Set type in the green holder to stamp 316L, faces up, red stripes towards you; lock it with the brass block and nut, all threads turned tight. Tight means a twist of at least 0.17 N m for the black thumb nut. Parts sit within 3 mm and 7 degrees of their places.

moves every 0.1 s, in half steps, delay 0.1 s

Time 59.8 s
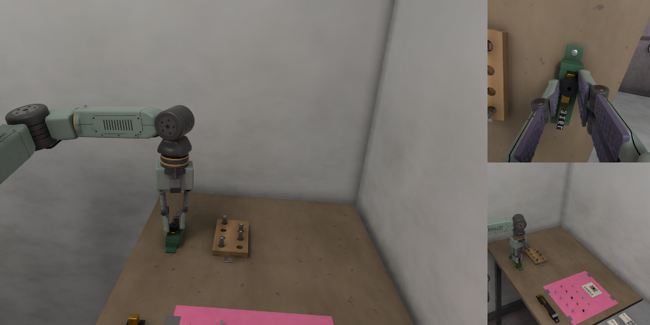C521 R468622465500600500400500505023e381576483

R500500500500574500506
R500500500500530500500
hold
R500500500500492500500
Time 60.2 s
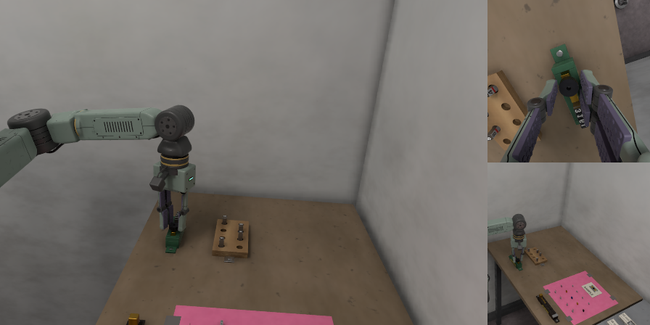C521 R468622466500600500407500537029e381578483

R500500500500452500500
R500500500500406500500
R500500500500382500500
R500500500500378500500
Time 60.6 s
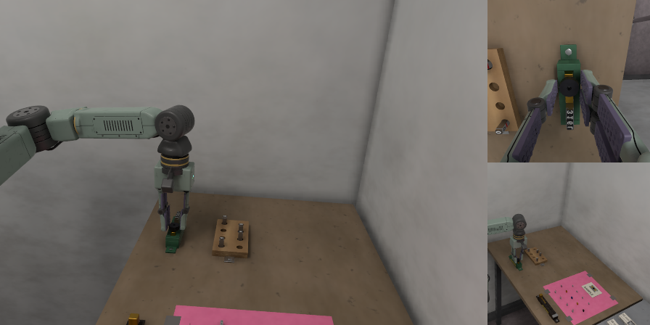C521 R468622465500600500400500494029e381576483

R500500500500376500500
R498500500500372500500e494462492
R498500502500374500500
R500498500500374500500
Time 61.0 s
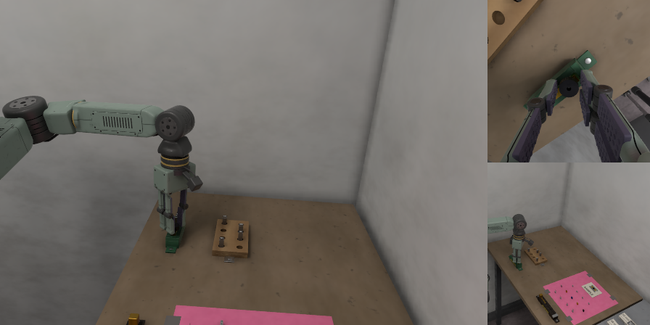C521 R468622465500600500450500413029e379568481

R500500500500376500500
R500500500500376500500
R498500502500376500500
R500498500500376498500
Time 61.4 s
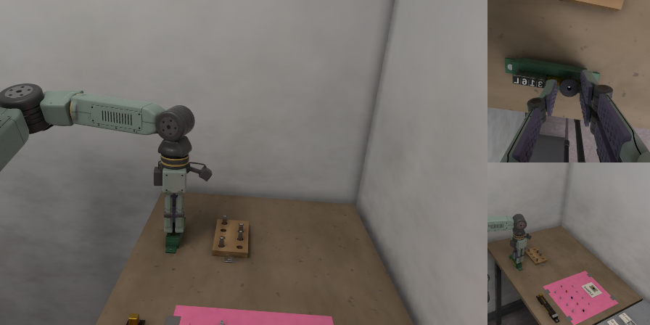C521 R468622466500600500525500403029e379563480

R500500500500376498500e498492498
R500500498500378500500e500504502
R500502500500374500500e502508502
R500500500500376500500e502502500
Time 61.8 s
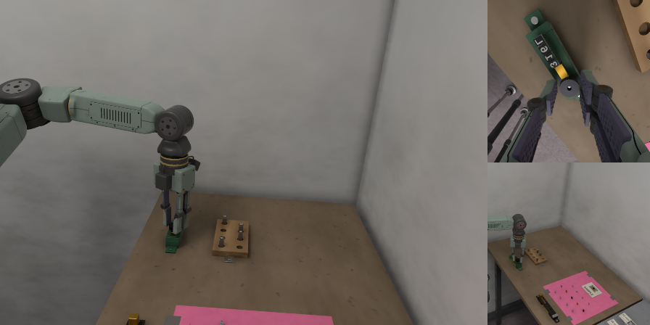C521 R468622466500600500591500458029e378560479

R500498500500376500500e500492498
R500498500500382500500e502506502
R500500500500426500500
R500502500500472500500e500514504
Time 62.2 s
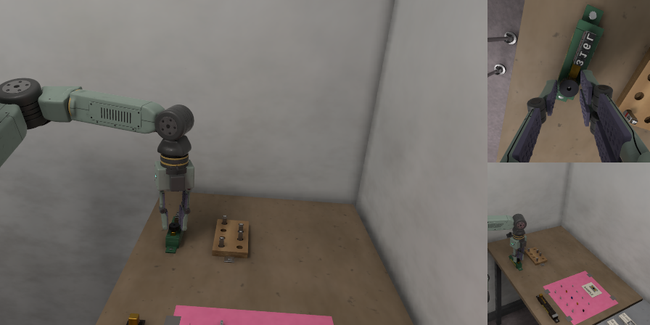C521 R468622465500600500592500539029e379560479

R500500500
R500500498500500500500
hold
R500500500
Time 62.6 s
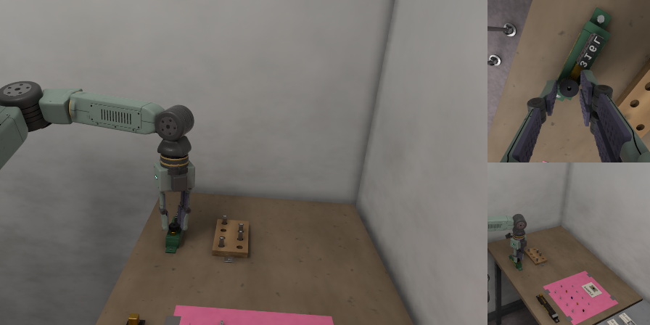C521 R468622465500600500590500544029e379562479

R500500502500500500471
hold
hold
hold
hold
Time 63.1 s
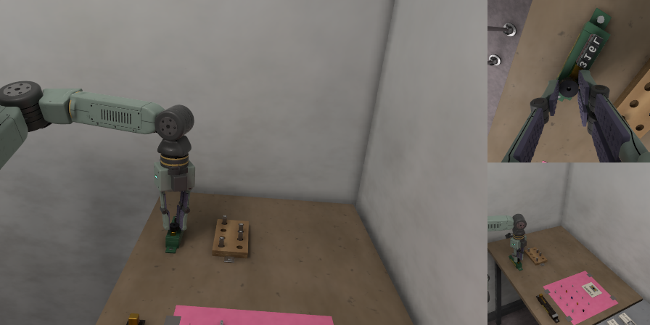C521 R468622466500600500590500544024e379562479

hold
R500500500500508500500
R500500500500550500500
R500500500500594500500
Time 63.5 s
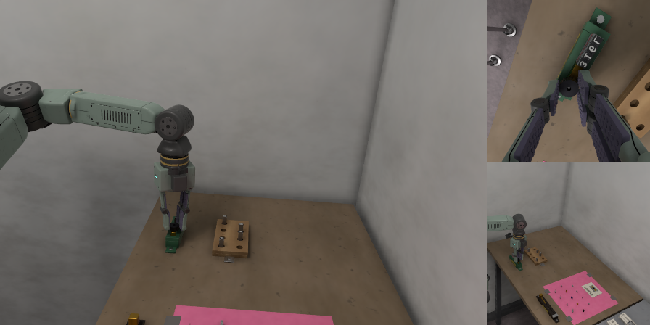C521 R468622466500600500590500543023e379562479

R500500500500620500500
R500500500500626500500
R500500500500624500500
R500500500500626500500
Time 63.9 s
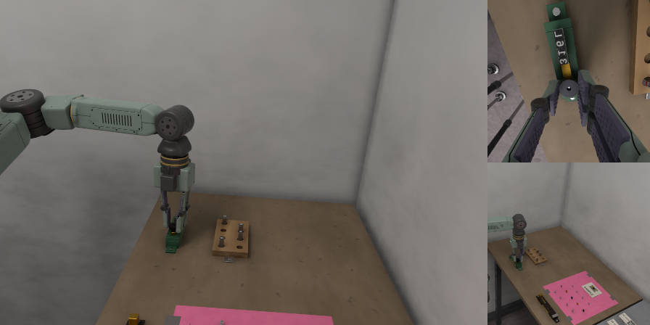C521 R468622466500600500595500470023e379567481

R500500500500626500500
R500500500500622500500
R500500500500624502500e506532506
R500500500500624502500
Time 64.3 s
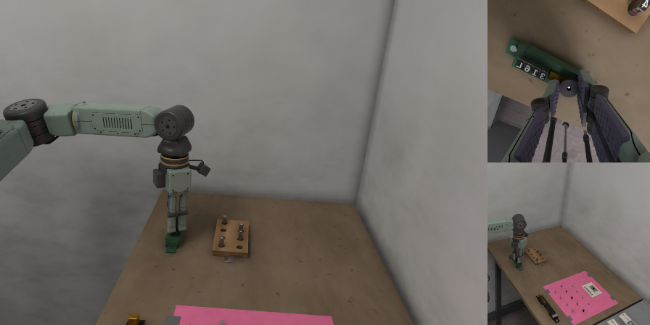C521 R468622466501600500536500407023e380573482

R500500500500622500500e500500500
R500500500500622500500e498486498
R500500502500626500500
R500500502500624500500
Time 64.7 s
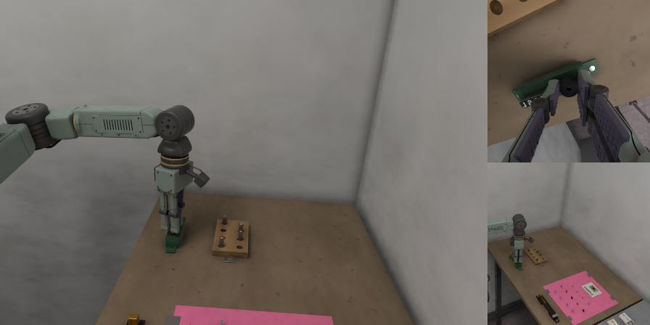C521 R468622465500600500442500419023e381575483

R500500502500624500500e500500500
R500500502500626500500e498486498
R500500502500626500500
R500500502502614500510
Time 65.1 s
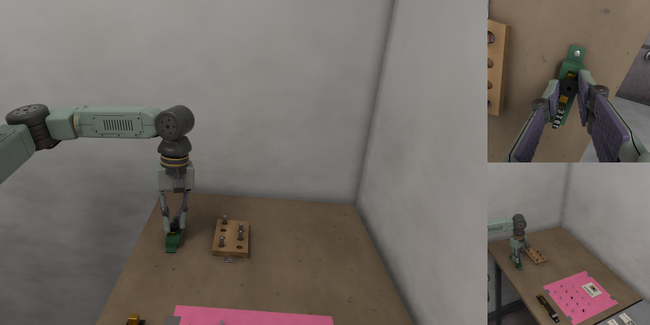C521 R468622465500600500401500483023e380575483

R500500502502574500506
hold
R500502500500506500500
R500502500500492500500
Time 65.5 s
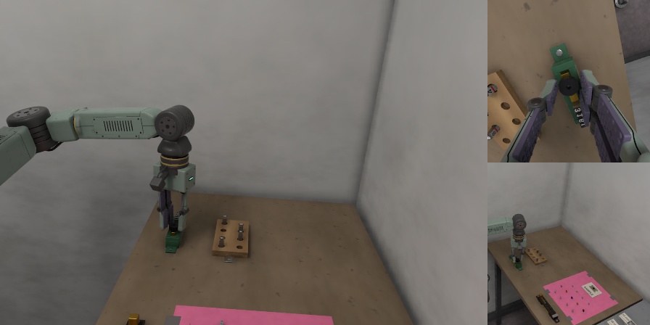C521 R468622466500600500407500537029e381577483

R500500500500452500500
R500500500500406500500
R500500500500382500500
R500500500500374500500
